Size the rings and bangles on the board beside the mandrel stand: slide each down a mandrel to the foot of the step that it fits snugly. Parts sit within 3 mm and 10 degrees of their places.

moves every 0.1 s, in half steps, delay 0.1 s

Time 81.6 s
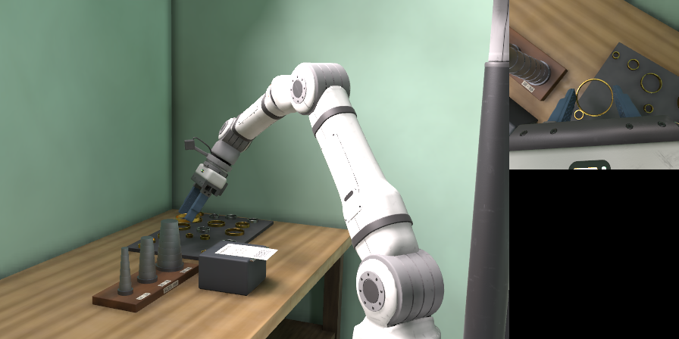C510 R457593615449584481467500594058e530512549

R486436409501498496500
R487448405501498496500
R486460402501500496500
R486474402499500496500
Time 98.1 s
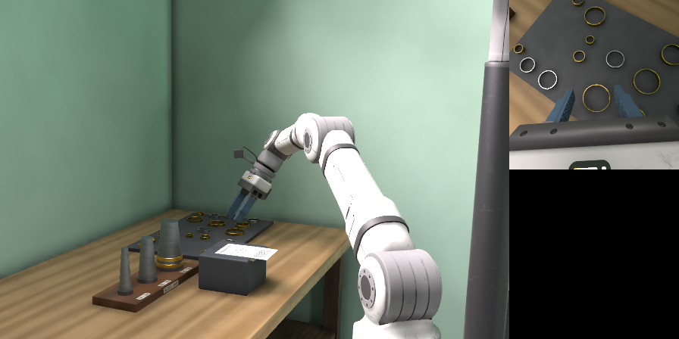C510 R485605658447583481468502595062e539541580

R501544502
R500534500
R500520500
R500508500
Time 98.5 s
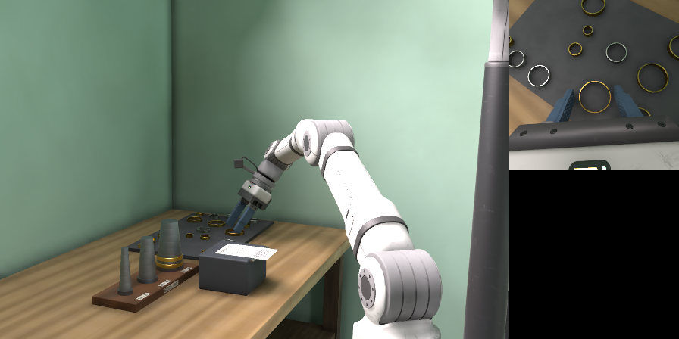C510 R485613658447583481468501595062e539543581

hold
R500500500500500500492
R500500500
hold
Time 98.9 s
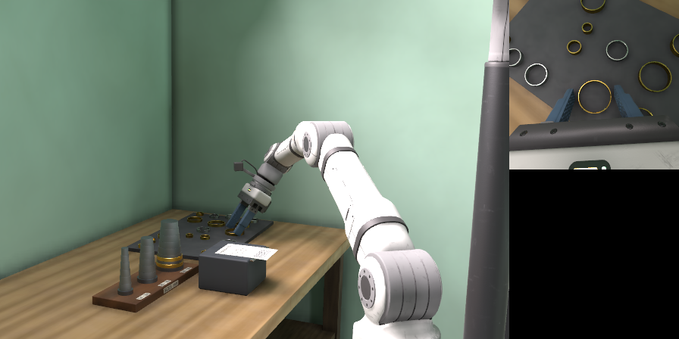C510 R485614658447583481468501595062e539544582

hold
R500500500500500500492
hold
hold
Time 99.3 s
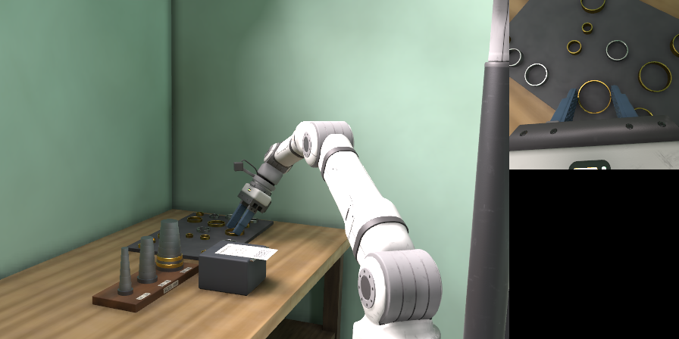C510 R485614658447583481468501595052e539544582

hold
R500500500500500500492
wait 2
R499482496
R494460488
R487438468
R479428450
R471428432500500498500
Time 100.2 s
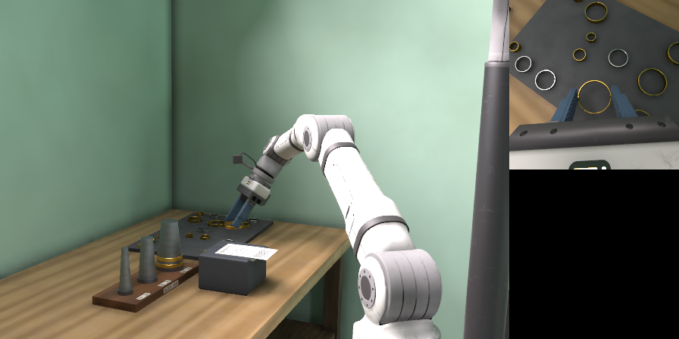C510 R484607655447583481468501595052e539538578

R467434423
R462444415501498496500
R463448413
R461454411
